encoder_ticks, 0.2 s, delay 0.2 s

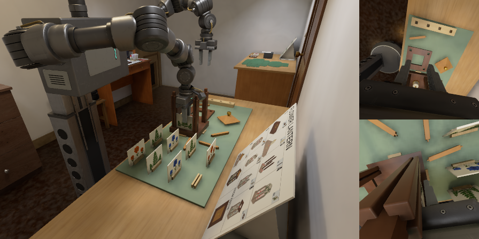R joints 100 -13 -118 83 -60 13 18, 478 63 893, 0 0 -100, -18 -98 -1, 22. L joints 131 47 -128 107 -78 24 43, 489 390 1085, 0 0 -100, 98 -18 0, 38. Torso joints 745. Base. Camera 704 -717 1312, -28 84 -46, 95 31 -1
3189,1900,704,2997,1360,2196,2250,22,3544,2586,597,3261,1164,2323,2533,38,745,0,0,2048

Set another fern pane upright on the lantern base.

3206,1904,717,3007,1350,2207,2254,22,3544,2587,597,3262,1164,2323,2534,38,745,0,0,2048
